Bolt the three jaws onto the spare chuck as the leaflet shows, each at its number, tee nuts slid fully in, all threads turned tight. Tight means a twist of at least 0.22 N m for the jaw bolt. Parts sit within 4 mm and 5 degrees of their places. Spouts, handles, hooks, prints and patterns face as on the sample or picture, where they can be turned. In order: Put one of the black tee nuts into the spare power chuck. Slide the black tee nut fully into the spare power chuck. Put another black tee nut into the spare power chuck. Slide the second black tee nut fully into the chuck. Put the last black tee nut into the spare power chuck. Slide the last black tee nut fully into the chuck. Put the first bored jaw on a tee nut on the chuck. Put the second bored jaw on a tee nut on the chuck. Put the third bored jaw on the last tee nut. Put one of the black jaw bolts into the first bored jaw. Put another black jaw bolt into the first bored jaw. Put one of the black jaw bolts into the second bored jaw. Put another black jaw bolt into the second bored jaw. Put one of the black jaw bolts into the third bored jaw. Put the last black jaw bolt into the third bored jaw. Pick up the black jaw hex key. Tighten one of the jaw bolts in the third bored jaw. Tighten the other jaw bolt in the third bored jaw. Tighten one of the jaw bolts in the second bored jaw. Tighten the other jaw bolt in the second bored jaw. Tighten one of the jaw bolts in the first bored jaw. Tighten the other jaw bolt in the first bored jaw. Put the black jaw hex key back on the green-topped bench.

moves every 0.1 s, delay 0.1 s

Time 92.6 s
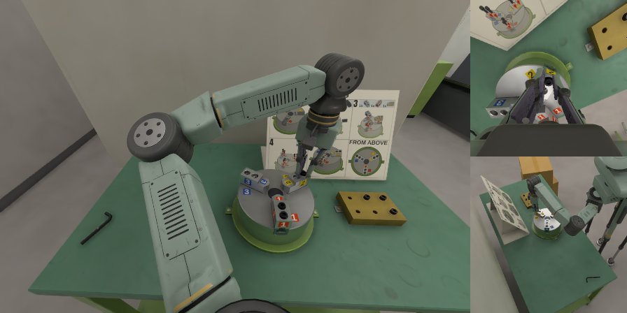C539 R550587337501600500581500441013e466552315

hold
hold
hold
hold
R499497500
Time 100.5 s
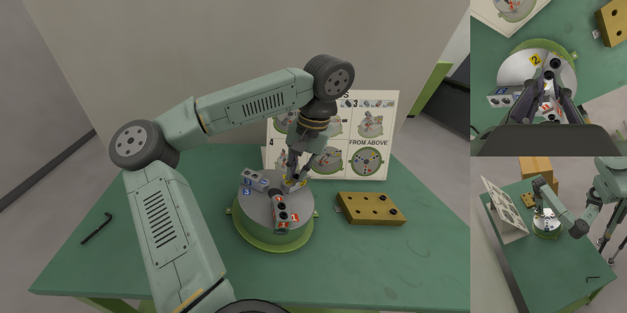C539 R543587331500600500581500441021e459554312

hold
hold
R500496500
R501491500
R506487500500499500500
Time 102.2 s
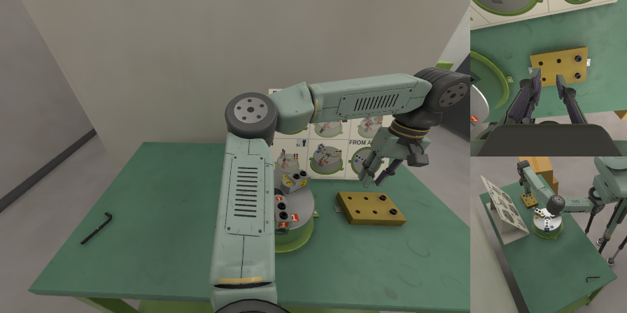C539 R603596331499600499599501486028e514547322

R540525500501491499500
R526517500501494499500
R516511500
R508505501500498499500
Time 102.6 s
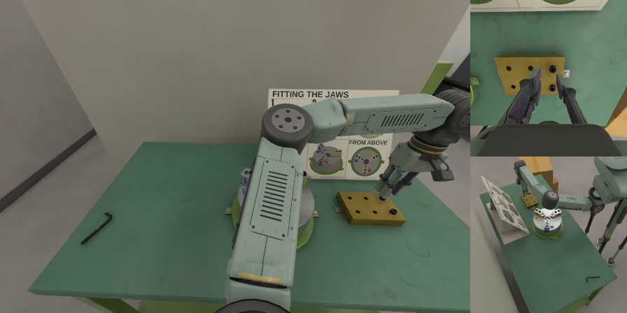C539 R615604331500600499600500496028e525550322

hold
hold
hold
hold
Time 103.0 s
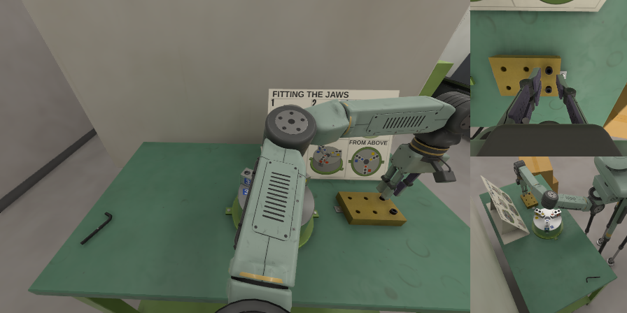C539 R616604331500600499600500497028e527551322

R500503500
R500506500501501500500
R501511500
R501514499
R501512499
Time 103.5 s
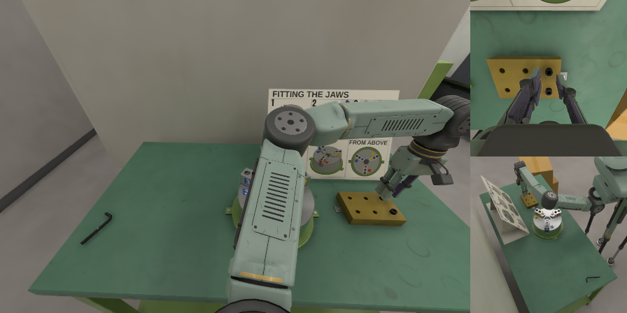C539 R617608331500600500600500496028e527553322

R500508500500500500482
R500504500
R500502500
R500501500
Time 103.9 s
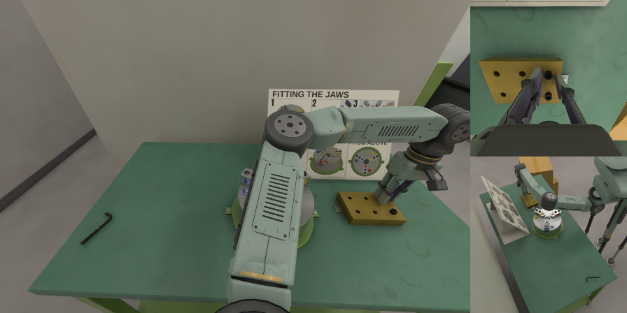C539 R617611331500600500600500496021e527554323

hold
R500501500500500500494
hold
hold
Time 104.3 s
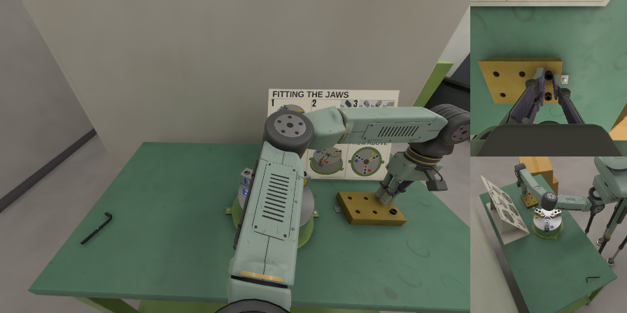C539 R617611331500600500600500496013e527554323

R500495500500500500504
R500488500
R500476500
R499468500
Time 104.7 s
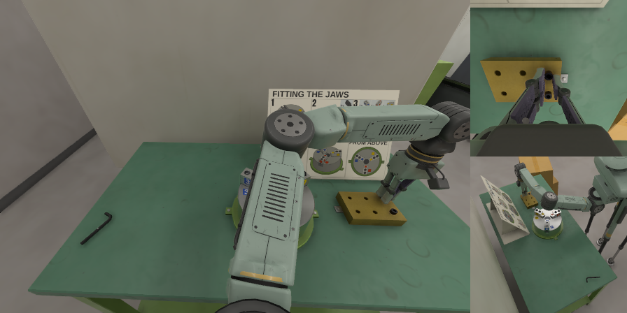C539 R617608331500600500600500496013e527553322

R494463500500499500500
R487462500500498500500
R475463501500496501500
R463465500500494501500e469489501
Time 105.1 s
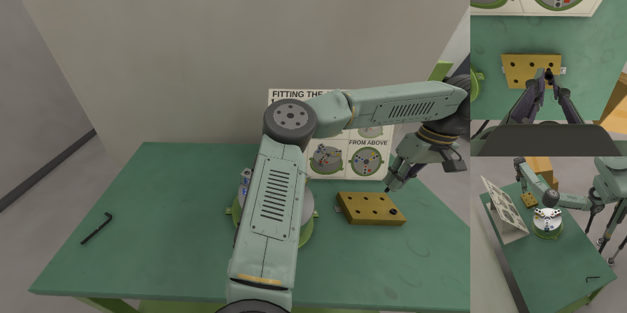C539 R613592331501600501600500498013e522544320

R451469501500492500500e457491502
R443473501499490500500
R439478501499489501500
R437482501499489501500
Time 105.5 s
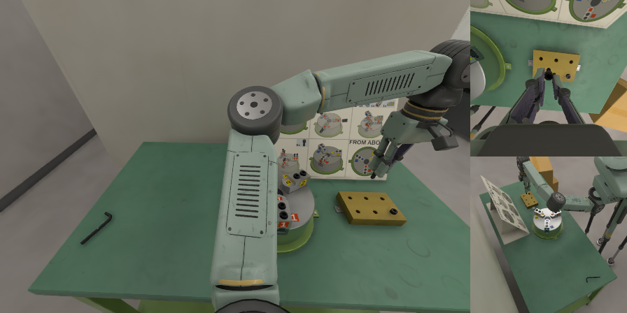C539 R591578331501600501599499511013e501539319

R438488501499490501500
R436491501499490501500
R438495500499489501500
R438499501500489501500
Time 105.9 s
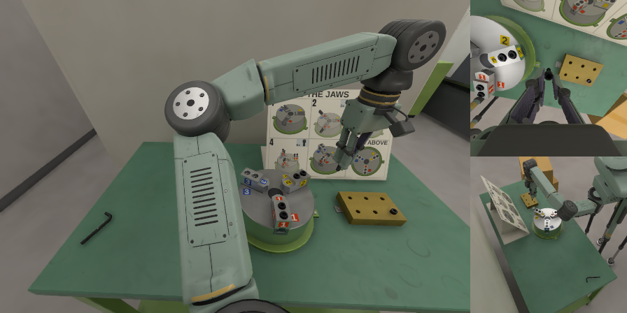C539 R564573332501600501597499526013e477539313

R437502501500490501500
R437503501499490501500e448508475
R440505501499489500500e452509472
R442506501499490500500e455506467
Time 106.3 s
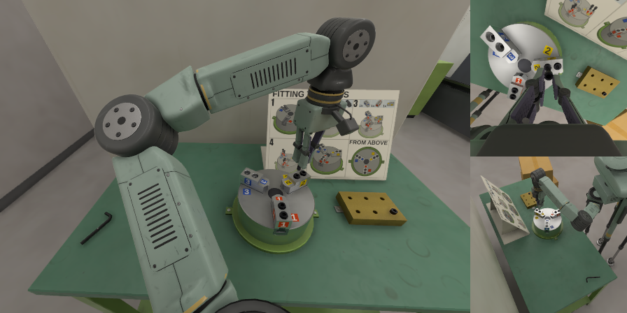C539 R541574332500600501592500539013e459541306

R449507500499491501500e463504469
R459506500500493501500e472505475
R472505500500495501500
R484503500
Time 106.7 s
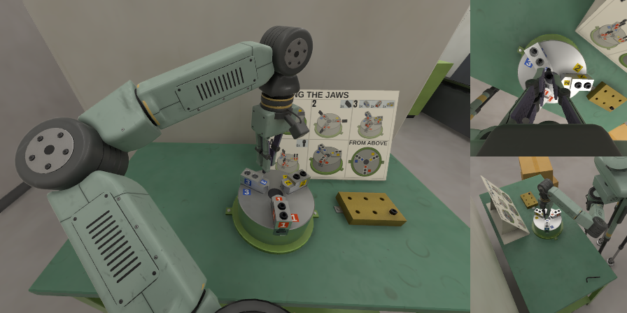C539 R520576332500600501586499551013e443544294

R493501501
hold
hold
hold
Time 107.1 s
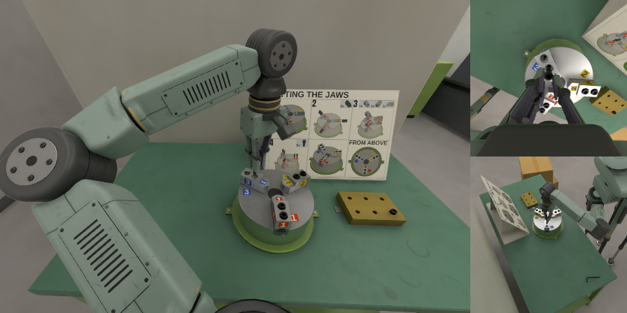C539 R515577332500600500585500552013e440545291

hold
R500502500500499500500
R500505500
R501510500
R501513500500499499500
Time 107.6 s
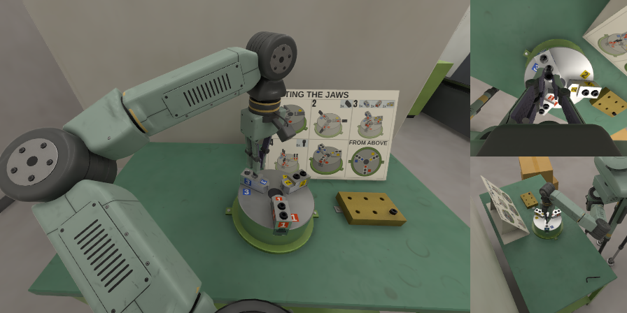C539 R515579332499600500585500553013e440546292

R500515500
R500515500
R500512500
R500509500
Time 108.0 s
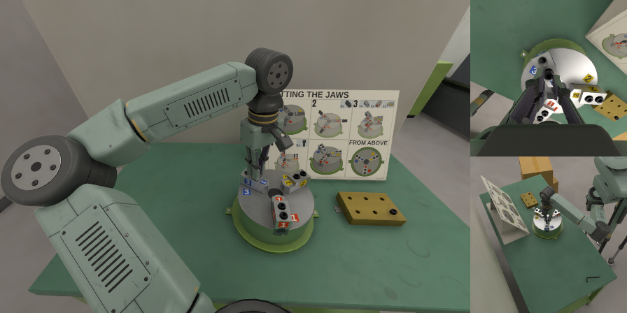C539 R515585332500600500584500554013e439549292

R500506500
R500504500
hold
hold
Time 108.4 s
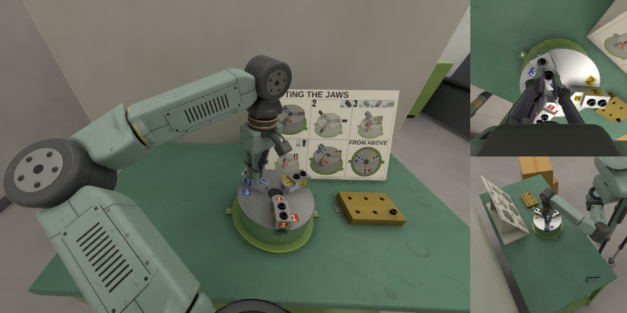C539 R515587332500600500584500554013e438550292

R500501500500500500510
R500501500500500500507
hold
hold
hold
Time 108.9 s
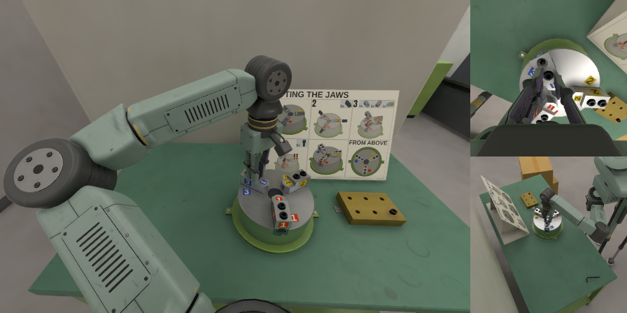C539 R515587332500600500584500554020e438550292

hold
R500497500
R501492500
R506488499
R513487498500499500500
